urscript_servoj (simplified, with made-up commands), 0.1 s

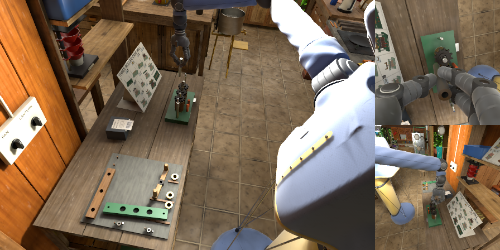R joints 112 59 -125 77 -80 18 -68, 777 -660 310, -7 4 -100, -99 11 7, 1, tips 0 -12 176, 15 9 177, -15 13 178. Torso joints 902. Base. Camera 396 560 1116, 16 -67 -73, -95 -31 7
servoj([1.9534, 1.0244, -2.1838, 1.3429, -1.3920, 0.3062, -1.1886])
rq_move(254)
set_thumb([0.000, -0.012, 0.176])
set_index([0.015, 0.009, 0.177])
set_middle([-0.015, 0.013, 0.178])
set_torso([0.902])
set_base([0.000, 0.000, 0.0000])

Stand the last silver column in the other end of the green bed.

servoj([1.9826, 1.0448, -2.2280, 1.2832, -1.4045, 0.3193, -1.2762])
rq_move(255)
set_thumb([0.000, -0.001, 0.171])
set_index([0.015, 0.006, 0.176])
set_middle([-0.015, 0.001, 0.172])
set_base([0.000, 0.000, 0.0002])
